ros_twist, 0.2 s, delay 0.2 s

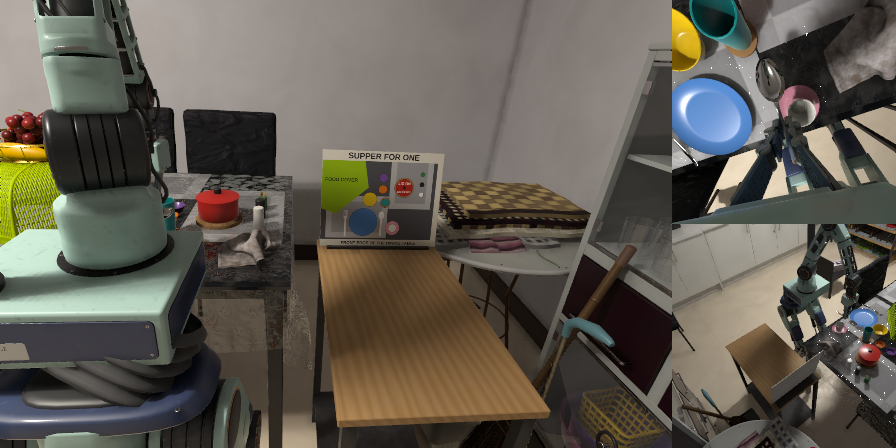R 352 68 873, -1 -1 -100, -9 -100 1, 6. Base. Camera -494 -247 1248, 91 -12 -41, -10 -99 6

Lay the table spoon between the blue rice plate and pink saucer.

twist: {linear: {x: 0.013, y: 0.048, z: -0.142}, angular: {x: 0.00, y: 0.00, z: 0.00}}
gripper: {position: 0.000}
cmd_vel: {linear: {x: 0.000, y: 0.000}, angular: {z: 0.00}}
